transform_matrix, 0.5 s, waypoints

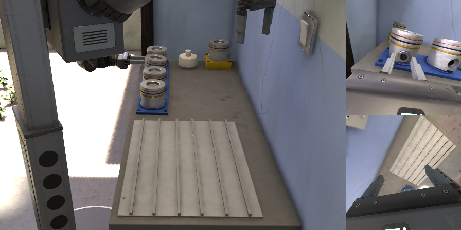R 417 -402 409, 0 0 -100, -97 -26 0, 110. L 499 480 33, 87 -50 0, -50 -87 0, 40. Base. Camera -282 -1169 700, 44 76 -47, 87 -50 2
right matrix: 0.262 -0.965 0.001 0.417 -0.965 -0.262 -0.002 -0.402 0.002 0.000 -1.000 0.409; gripper: 0.110
left matrix: 0.005 -0.496 0.868 0.499 0.000 -0.868 -0.496 0.480 1.000 0.002 -0.004 0.033; gripper: 0.040
base: 0.000 0.000 0.000

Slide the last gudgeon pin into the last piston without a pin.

right matrix: 0.262 -0.965 0.000 0.417 -0.965 -0.262 -0.002 -0.403 0.002 0.000 -1.000 0.408
left matrix: 0.004 -0.496 0.868 0.500 -0.001 -0.868 -0.496 0.479 1.000 0.001 -0.004 0.034; gripper: 0.000
